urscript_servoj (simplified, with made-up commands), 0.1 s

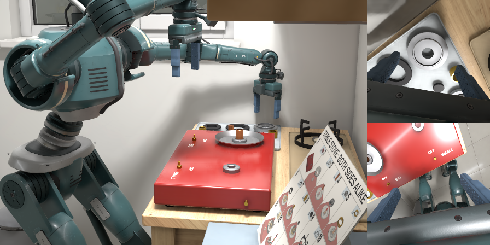R joints 122 11 -87 94 -58 96 -94, 352 26 350, 0 0 -100, 0 -100 0, 110. L joints 68 77 -74 46 -90 83 -153, 374 699 77, -1 0 -100, 85 -52 0, 102. Torso joints 327. Base. Camera 986 -1323 602, -42 87 -26, 90 43 -1
right: servoj([2.1235, 0.1928, -1.5177, 1.6394, -1.0152, 1.6798, -1.6481])
right: rq_move(0)
left: servoj([1.1814, 1.3490, -1.2907, 0.8108, -1.5626, 1.4476, -2.6677])
left: rq_move(20)
set_torso([0.327])
set_base([0.000, 0.000, 0.0000])

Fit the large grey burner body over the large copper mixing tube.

right: servoj([2.1235, 0.1919, -1.5178, 1.6385, -1.0152, 1.6800, -1.6483])
left: servoj([1.1654, 1.3419, -1.2938, 0.8006, -1.5528, 1.4308, -2.6724])
